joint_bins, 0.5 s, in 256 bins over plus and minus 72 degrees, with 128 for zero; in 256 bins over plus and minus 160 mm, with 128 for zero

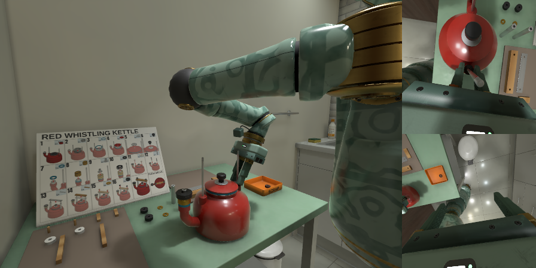R joints 163 52 -138 111 -87 108 -172, 381 -297 410, 3 1 -100, -1 -100 -1, 110. L joints 92 27 -108 118 -146 126 133, 362 172 123, 4 44 -90, 99 -10 -1, 22. Torso joints 393. Base. Camera -42 570 345, 83 -54 -13, -54 -84 0

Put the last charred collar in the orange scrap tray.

128 128 128 128 128 128 128 255 132 129 130 130 131 131 126 42 128 128 128 128
